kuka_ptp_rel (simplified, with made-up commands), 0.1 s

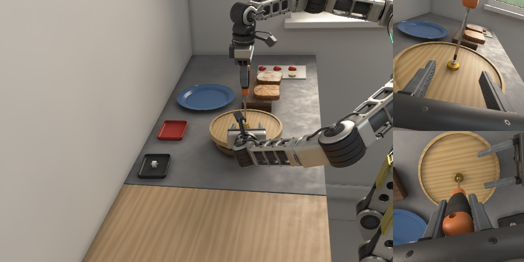R joints 104 -4 -100 49 -72 91 -131, 526 36 1086, 0 0 -100, -6 100 0, 33. L joints 62 47 -89 74 -8 51 -112, 512 108 957, 15 -97 -18, -99 -15 0, 70. Torso joints 461. Base. Camera 299 1350 1686, 25 -83 -50, -97 -25 -7

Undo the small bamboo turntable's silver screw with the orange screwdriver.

R: PTP_REL {A1 0.13, A2 -0.42, A3 -0.55, A4 -0.61, A5 0.57, A6 -0.27, A7 12.14}
R: GRIP(23.0)
